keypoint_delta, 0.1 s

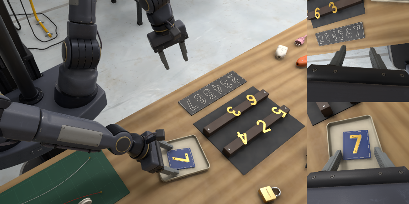R 64 765 402, 70 71 11, 16 -1 -99, 79. L 78 583 659, 33 94 -10, -91 28 -32, 56. Camera 784, 1 77 64, 100 -1 0

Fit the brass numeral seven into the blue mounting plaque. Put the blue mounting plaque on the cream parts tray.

R500498500498501505500501495 L500500500
